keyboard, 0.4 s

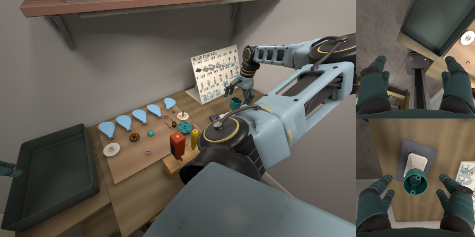R 295 426 562, -1 100 2, -57 -2 82, 92, tips 18 -53 131, 19 55 132, -19 54 131, -19 -55 132. L -427 321 90, 0 100 0, 47 0 88, 112, tips 19 66 131, 19 -66 131, -19 -66 131, -19 66 131. Base. Head -62 45. Camera 1400, 0 71 71, 100 0 0

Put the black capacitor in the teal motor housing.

R> a56 r12 s21 q11 x33 thumb 0 17 -16 index 0 -13 -10 middle 0 -15 -13 ring 0 12 -9
